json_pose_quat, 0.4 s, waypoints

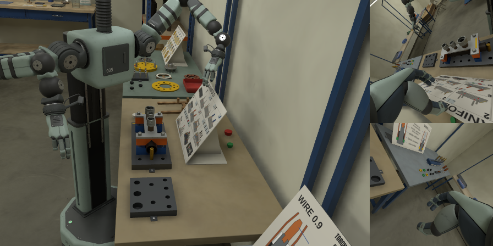R 408 -429 250, 0 0 -100, 90 -43 0, 40, tips 13 13 105, 20 66 106, 6 65 105, -9 34 55. L 410 314 310, 0 6 -100, -22 97 6, 52, tips 12 -7 105, 20 -72 106, 6 -72 105, -8 -34 55. Base. Camera 1191 -842 808, -54 70 -46, 76 65 8
{"right": {"position": [0.408, -0.429, 0.250], "rotation": [0.001, -0.846, -0.532, 0.001], "gripper": 0.040, "thumb": [0.013, 0.013, 0.105], "index": [0.020, 0.066, 0.106], "middle": [0.006, 0.065, 0.105], "ring": [-0.009, 0.034, 0.055]}, "left": {"position": [0.410, 0.314, 0.310], "rotation": [0.004, -0.109, 0.994, 0.028], "gripper": 0.052, "thumb": [0.012, -0.007, 0.105], "index": [0.020, -0.072, 0.106], "middle": [0.006, -0.072, 0.105], "ring": [-0.008, -0.034, 0.055]}, "base": [0.000, 0.000, 0.000]}

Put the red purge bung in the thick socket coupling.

{"left": {"position": [0.455, 0.407, 0.310], "rotation": [-0.003, -0.228, 0.973, 0.038], "gripper": 0.053, "thumb": [0.013, -0.006, 0.105]}}
